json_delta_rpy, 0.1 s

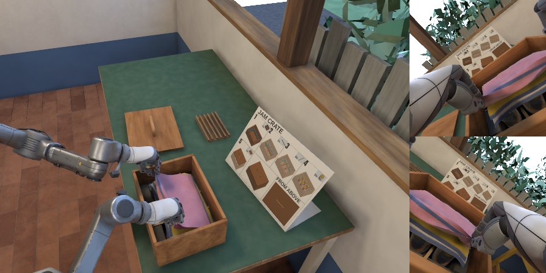R 689 -112 164, 29 0 -96, 96 0 29, 0, tips 15 32 134, 20 46 133, 7 48 68, -11 46 60. L 682 107 167, 28 0 -96, -96 0 -28, 0, tips 16 -37 134, 19 -53 135, 7 -49 68, -11 -47 61. Base. Camera 557 -644 1046, 29 67 -68, 93 -37 2

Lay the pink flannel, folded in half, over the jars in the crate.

{"right": {"position": {"x": -2.5, "y": -0.5, "z": -3.2}}, "left": {"position": {"x": -2.2, "y": 0.1, "z": -2.4}, "thumb": {"thumb_x": 0.0, "thumb_y": 0.0, "thumb_z": -1.0}}}
